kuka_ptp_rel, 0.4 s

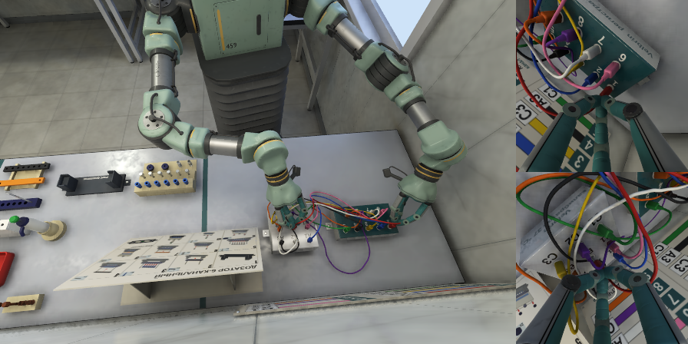R joints 78 16 -82 82 71 -82 78, 680 -11 121, 59 16 -79, 76 21 61, 0, tips 0 -3 147, 8 5 146, -8 6 146. L joints 73 31 -61 39 107 -70 -21, 755 303 91, 48 -37 -79, -63 48 -61, 0, tips 0 5 148, 5 -4 148, -5 -4 149. Torso joints 352. Base. Camera 819 -153 777, -44 12 -89, 28 96 0

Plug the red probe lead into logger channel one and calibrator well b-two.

R: PTP_REL {A1 -0.48, A2 0.10, A3 -0.15, A4 0.24, A5 -0.58, A6 0.23, A7 0.22}
R: SET_thumb({thumb_x 0.0, thumb_y -2.0, thumb_z 0.8})
R: SET_index({index_x 1.8, index_y 0.8, index_z 0.9})
R: SET_middle({middle_x -1.8, middle_y 1.3, middle_z 1.2})
L: PTP_REL {A1 -0.39, A2 -0.16, A3 0.15, A4 -0.43, A5 -0.06, A6 0.40, A7 -0.64}
L: GRIP(39.8)
